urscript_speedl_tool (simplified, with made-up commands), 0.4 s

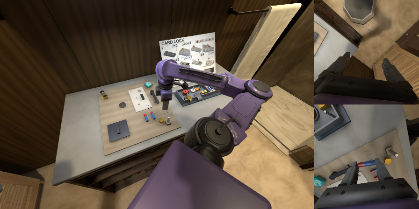R 39 473 412, -1 100 0, 11 0 -99, 49. L -400 322 -14, 0 100 0, -60 0 -80, 94. Base. Head -53 49. Camera 550, 0 76 65, 100 0 0

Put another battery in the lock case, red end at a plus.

right: speedl(in_tool([0.123, -0.090, -0.016, -0.01, -0.02, 1.14]), a=5)
right: rq_move(149)
left: speedl(in_tool([0.000, 0.000, 0.000, 0.00, 0.00, 0.00]), a=5)
left: rq_move(0)
set_base([0.000, 0.000, 0.000])
set_head([0.00, 0.00])
